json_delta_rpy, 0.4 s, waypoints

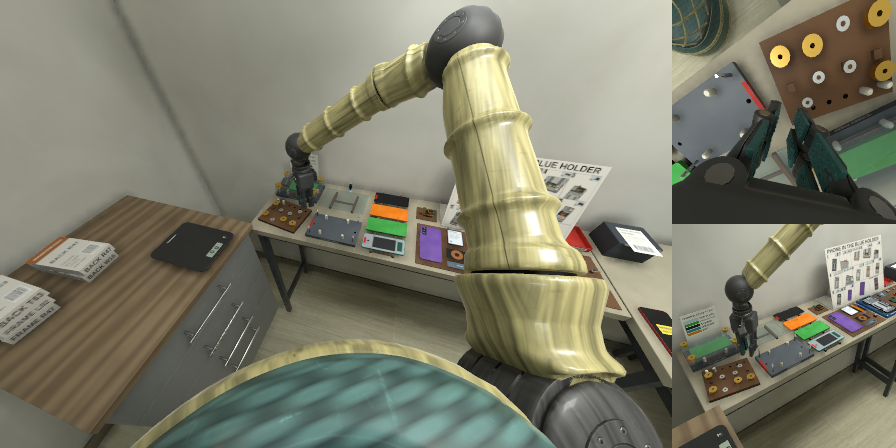R 811 -136 87, -1 0 -100, 99 12 -1, 20. Base. Head -19 46. Camera 126 -26 665, 66 -23 -72, -33 -95 0

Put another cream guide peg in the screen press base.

{"arm": {"position": {"x": 100.2, "y": 64.6, "z": -17.0}, "rotation": {"roll": 0.5, "pitch": -0.4, "yaw": -11.1}}, "base": {"forward": 0.1, "left": 0.0, "turn_left": 0.0}, "head": {"pan": 0.1, "tilt": 0.0}}
